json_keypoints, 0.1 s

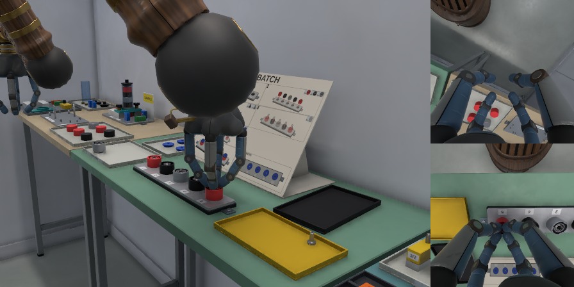R 521 -144 59, -1 0 -100, 72 70 -1, 10, tips 0 -15 178, 15 0 178, 0 15 178, -16 0 177. L 285 659 124, 0 0 -100, -96 26 0, 47, tips 0 33 179, 33 0 179, 0 -34 179, -34 0 179. Base. Camera 11 -828 371, 58 77 -26, 80 -60 1
{"right": {"points": [521.4, -143.6, 179.2, 509.6, -154.4, 59.3, 531.4, -133.1, 59.1], "thumb": [0.0, -15.1, 177.7], "index": [14.6, -0.3, 178.0], "middle": [0.1, 14.9, 178.1], "ring": [-15.5, -0.3, 177.4]}, "left": {"points": [285.7, 659.6, 243.7, 253.1, 668.1, 123.7, 317.9, 650.3, 123.6], "thumb": [0.0, 33.3, 178.5], "index": [33.2, -0.1, 178.7], "middle": [0.2, -33.6, 178.9], "ring": [-33.6, 0.5, 178.9]}, "base": [0.0, 0.0, 0.000]}

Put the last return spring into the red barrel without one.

{"right": {"points": [520.8, -143.6, 179.3, 513.0, -150.8, 59.3, 527.3, -136.8, 59.2], "thumb": [0.0, -8.1, 173.7], "index": [5.6, -0.3, 173.0], "middle": [0.1, 4.9, 172.1], "ring": [-6.5, -0.3, 172.4]}, "left": {"points": [285.8, 659.4, 243.7, 253.1, 668.0, 123.7, 318.0, 650.2, 123.6], "thumb": [0.0, 32.8, 178.5], "index": [32.9, -0.1, 178.6], "middle": [0.2, -33.1, 178.9], "ring": [-33.7, 0.4, 178.9]}, "base": [0.0, -0.1, 0.000]}
